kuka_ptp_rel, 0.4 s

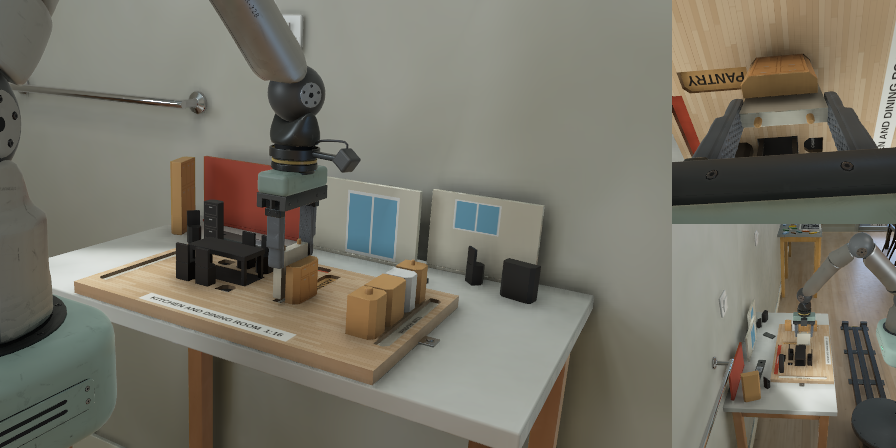R joints -21 39 -28 112 29 37 64, 515 -10 82, 0 0 -100, -100 0 0, 67. Torso joints 529. Base. Camera -236 -490 360, 85 46 -25, 49 -87 5

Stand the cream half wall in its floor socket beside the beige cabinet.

PTP_REL {A1 0.60, A2 1.07, A3 0.78, A4 -0.09, A5 0.69, A6 -1.02, A7 -0.52}
GRIP(55.8)
